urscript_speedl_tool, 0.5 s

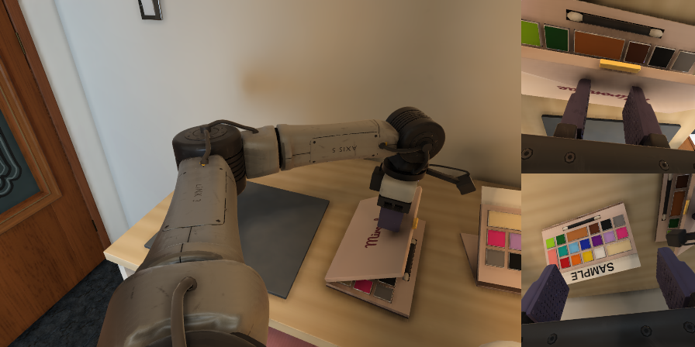R 420 202 364, 0 100 0, -91 0 41, 94. L 240 409 474, 0 100 0, -48 0 -88, 37. Base. Camera 1290, -1 54 84, 100 3 0

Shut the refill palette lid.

speedl(in_tool([0.000, 0.000, 0.000, 0.00, 0.00, 0.00]), a=5) # right
rq_move(0) # right
speedl(in_tool([0.048, -0.001, 0.111, 0.00, 0.00, 0.00]), a=5) # left
rq_move(155) # left
set_base([0.000, 0.000, 0.000])
